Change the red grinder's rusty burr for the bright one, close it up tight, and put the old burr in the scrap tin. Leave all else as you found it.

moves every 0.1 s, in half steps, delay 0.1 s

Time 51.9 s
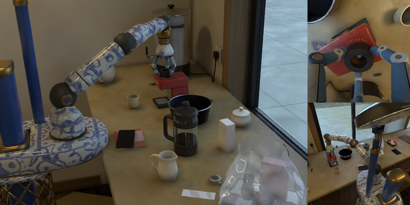C524 R509679747500600500416500555054t500465646i531517646m470517646e464621679

R497500500498392499500
R497500500498400499500e513512497
R497500500500436500500
R498500499500476500500
hold
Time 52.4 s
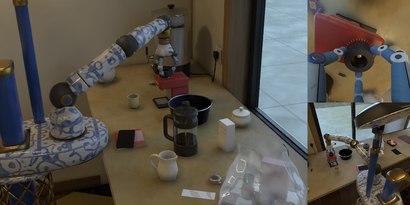C524 R509679747500600500401500489054t500465647i532517646m471517646e466623678

hold
Rt500511497i488493496m513495496
R498498499500502500500t500504499i496498499m504498499
Rt500499500i501500500m499500500
R498498499500504500500t500499500i501500500m499501500
R498500499500522500500t500498500i501501500m499501500
R500500500502546501500t500498500i502501500m498501500
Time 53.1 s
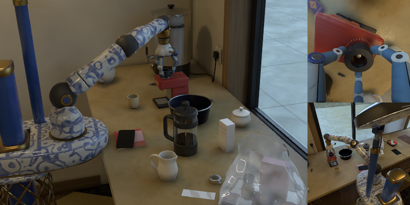C524 R509679747500600500400500495058t500462647i534517646m469518646e466623678

R500500500502576501500t500496500i504503500m495503500
R500500500502598501500t500496500i503503500m495503500
R500500500500608500500
R500500500500610500500t500499500i500501500
R500498500502610501500i500501500
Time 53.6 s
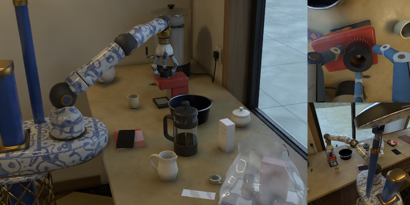C524 R509679747500600500431500572068t500458647i537520646m464521646e464621680

R498498499503608500500
R500500497502612501500
R500500500502612501500e495498503
R502500501500608500500
R500498500500608500500
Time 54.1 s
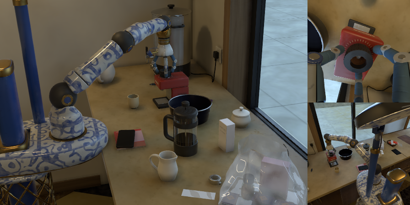C524 R509679747500600500514500599068t500458647i536521646m464521646e462620681

R498498499502610501500
R498500499503610500500
R500500500503610500500
R500498500502610501500
R500498500502608501500
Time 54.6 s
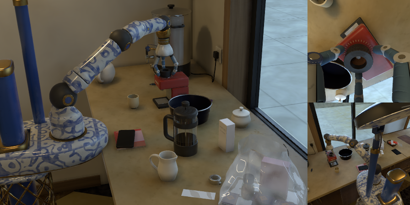C524 R509679747500600500595500531068t500458647i536521646m464521646e459617682

R500500500502608501500e495496503
R500500500502610501500
R500500500500610500500
R499498502500608500500
R498498499501610498500
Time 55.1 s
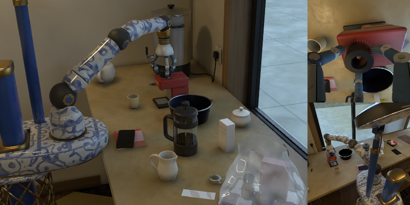C524 R509679748500600500578500437068t500458647i536521646m464521646e457617685

R498498499503610500500
R501500498502610501500
R500500500502610501500
R500500500500602500500e495498503
R500498500500566500500
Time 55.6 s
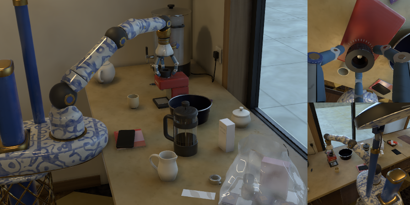C524 R509679747500600500500500400068t500458647i536521646m464521646e454615686

hold
R500500500500504500500
hold
hold
Rt500503500i498499500m502499500
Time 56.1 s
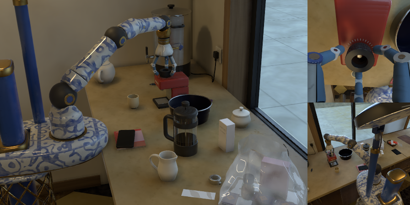C524 R509679747500600500479500402067t500459647i536521646m464521646e455615686

Rt500509500i493496500m507496500
Rt500512500i490494500m510494500
Rt500513500i490494500m510494500
Rt500501500i499499500m504498500
Rt500506498i493496498m506496498
Rt500511496i486491495m512493495
Rt500515494i481489493m517490493
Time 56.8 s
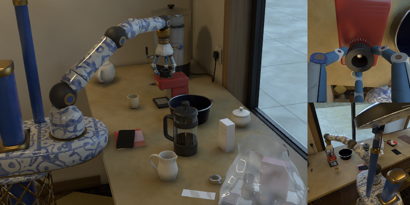C524 R509679747500600500479500402055t500466647i532519647m470517647e455615686

R500500500500496500500
R500500500500478500500t500514495
R500498500500456500500m516491494
R500498500500430500500i483488494
R500498500500410500500
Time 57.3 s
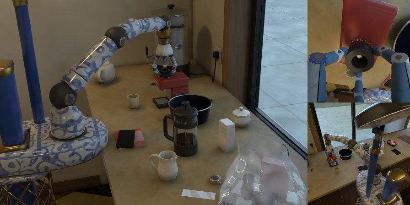C524 R509679747500600500518500402054t500467646i531519647m470517646e455616686

R500498500500400500500
R500498500498398499500
R500498500498396499500
R502498501500396500500
R502498501500396500500
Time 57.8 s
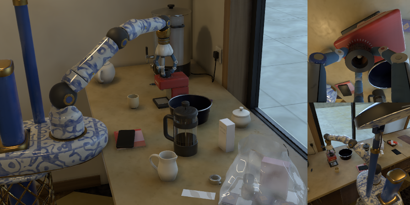C524 R509679747500600500585500448054t500467646i531519647m470517646e457616684

R500498503500396500500i484487494m518492494e513508490
R500498503500396500500
R500498503500396500500
R500498503498396499500
R500500503498396499500
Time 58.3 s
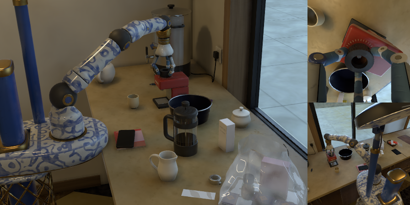C524 R509679747500600500588500547054t500466646i531519646m469516647e460617682

R499500504500396500500
R499498504500396500500i486487494m519493494
R497498503498398499500
R497498503498396499500
R497498503498398499500e512512494
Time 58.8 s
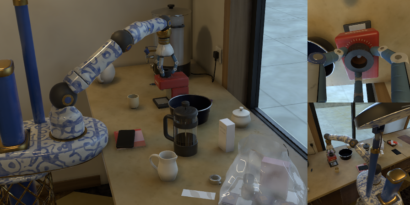C524 R509679747500600500523500597054t500466646i531518646m470516647e462619681

R497500503500398500500
R496498502500396500500
R496498502498396499500
R496500502498396499500
R496498502498398499500
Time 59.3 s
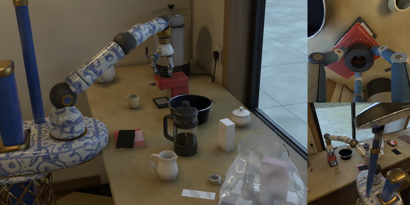C524 R509679747500600500429500570054t500466646i532517646m471517646e464621679

R496498502498400499500
R497498500497402500500
R497498500499404502500i483490494m516493494
R497498500500410500500
R497500497500444500500
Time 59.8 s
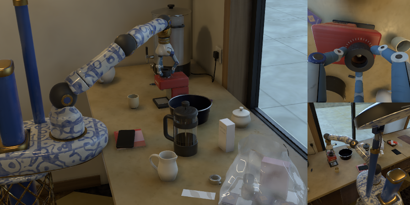C524 R509678748500600500400500493054t500466646i533517646m472517646e465623679

R498500499500480500500i482490494m515492494
R498500499
hold
R498498499
R498494499
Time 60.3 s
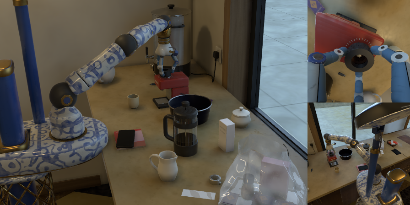C524 R509679748500600500401500489054t500466646i533517646m472517646e465622679

R498490499
R498492499m515491494
hold
hold
R497478500501500498500
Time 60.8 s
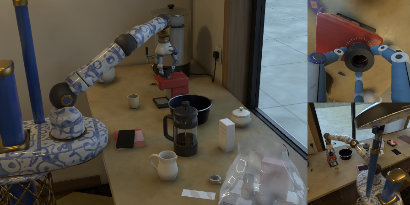C524 R509677747500600500401500490054t500466646i533517646m472517646e465622679

R493458505504500495500
R475446521514502486500e489456468
R454450538526506477500
R436472551538508472500
R424502562544508474500
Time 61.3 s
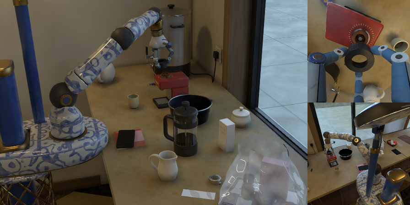C524 R499667757518596520402519496054t500466646i533517646m471517646e461609669

R425530565543508481500
R427548562539510490500
R435562555528512500500i482490494m514490494
R443570552517512508500
R450580550502512517500
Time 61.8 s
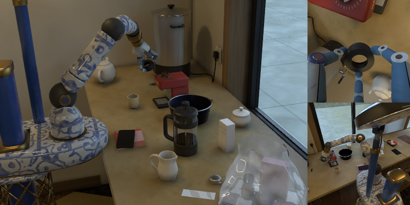C524 R482681773525588540403522512054t500466646i532518646m471516646e455603668

R456586545487514523500
R466590539474514526500
R472594534463512527500
R480594525460508524500
R485592519461506523500
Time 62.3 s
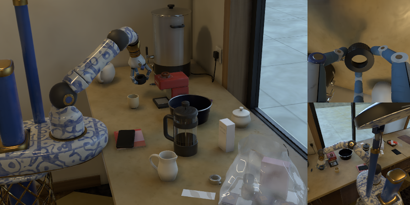C524 R474704780508599515402505518054t500466646i532518646m471516646e456625692

R491576511472504516500
R495556506482504509500
R500534500
R500524500
R502514501
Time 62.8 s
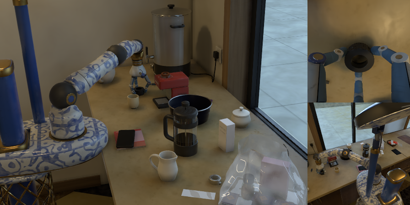C524 R473718781500600500402500520054t500466646i532518646m471516646e453641704

hold
hold
hold
R501502498500498500500t500511497i488492496m512494496
Rt500504499i496497499m504498499
R502502501500500500500t500499500i501500500m499500500
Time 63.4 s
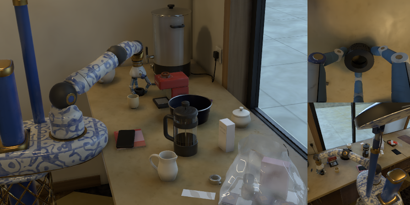C524 R473718781500600500402500519054t500466646i532518646m470516646e453641704

R502502501500504500500i501500500m499500500
Rt500498500i501501500m498500500
R500496500501500498500t500498500i501501500m498501500
R500478500t500493500i505503500m495503500
R501458498503500500500t500489500i509505500m490506500
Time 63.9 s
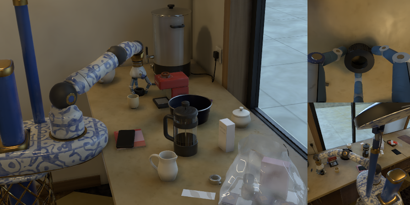C524 R473717782501600500402501520062t500461647i535520646m467518646e452640704

R503436497512506494500t500490500m491506500e516446464
R506420489524514489500e528410433
R512406482538522484500t500497500e525382405
R517402475547528484500e508374391
R524404468548536488500e490384394
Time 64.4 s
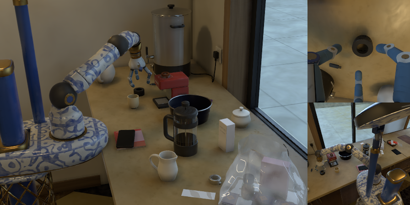C524 R476696779513596524407504536081t500451647i542524646m458524646e456617686

R530406460545544492500e475398403
R539412455534550502500e470424422
R546418452524552512500
R557426448509554520500
R564436443496554527500
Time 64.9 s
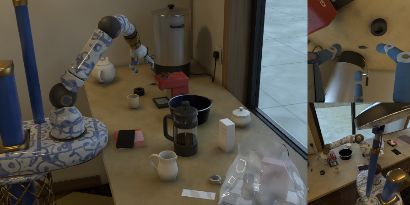C524 R487673768527588539432488573082t500451647i542525646m458524646e450598667

R570450441482550532500
R576464438471546536500
R574490436463538537500
R568516441462528534500
R547536458472518526500
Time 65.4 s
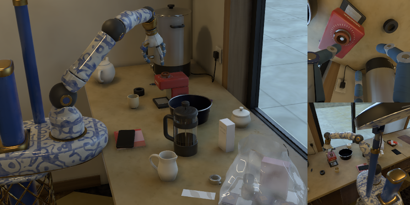C524 R505666751508599509468494595082t500451647i543525646m458524646e458610675

R527542476481512518500
R510530490488506508500
hold
hold
R498500499500500500500
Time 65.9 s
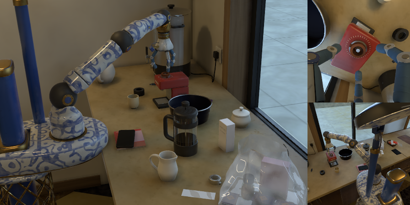C524 R509672747500600500474500596082t500451647i543525646m458524646e461619682

hold
hold
R500518500t500503500i497499500m503499500
R503534500t500509500i493496500m508496500
R503540500t500512500i489494500m510495500
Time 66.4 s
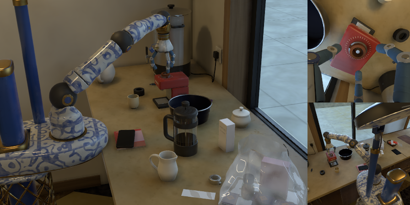C524 R509676747500600500474500596076t500454647i540523646m461523646e462619681

R503534500t500504500i495497500m505497500
R500520500t500501500i500500501m501500500
R500506500t500503500i497498500m502499500
Rt500506499i494496499m506497499
Rt500502500i498499500m501499500
